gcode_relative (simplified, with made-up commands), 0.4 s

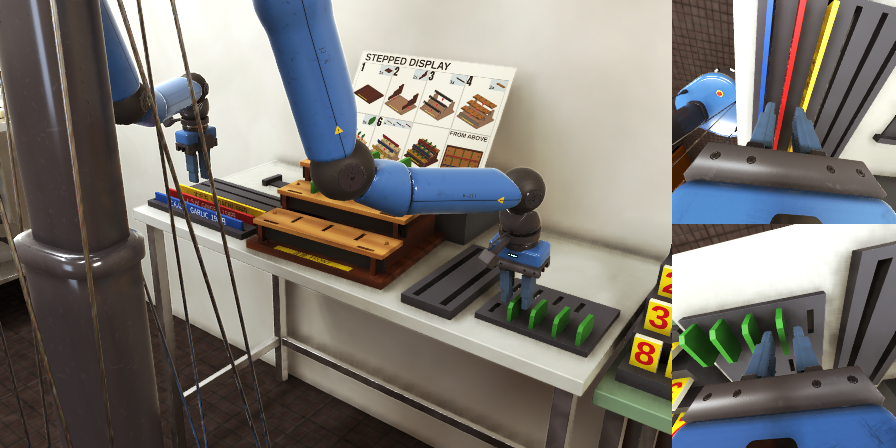R 404 -502 49, 17 -3 -98, 17 99 0, 28. L 542 351 102, 0 0 -100, 98 -18 0, 27. Base. Camera -677 -716 636, 81 44 -39, 48 -88 0

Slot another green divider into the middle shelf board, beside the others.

T1 G91 G1 X0.1 Y0.3 Z-6.9
